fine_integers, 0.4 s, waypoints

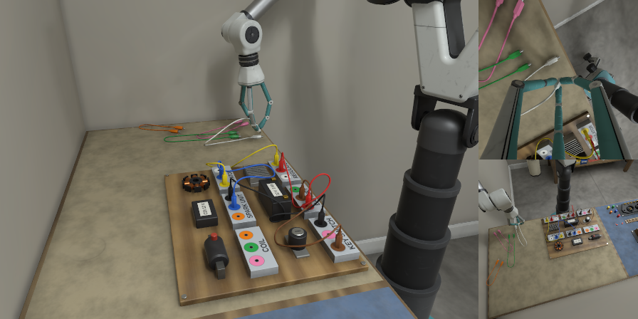R 152 -519 51, -14 4 -99, -23 97 7, 7, tips 0 -9 199, 8 5 200, -9 6 199. Base. Camera 785 384 474, -48 -76 -44, -85 53 0
15175,-51889,5140,3579,-29872,-859,695,0,-923,19897,829,495,19952,-888,605,19916,0,0,0

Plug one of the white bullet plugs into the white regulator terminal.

17163,-51663,19400,4941,-30123,-700,304,-50,485,19399,-976,-453,19202,956,-855,18964,1,6,0
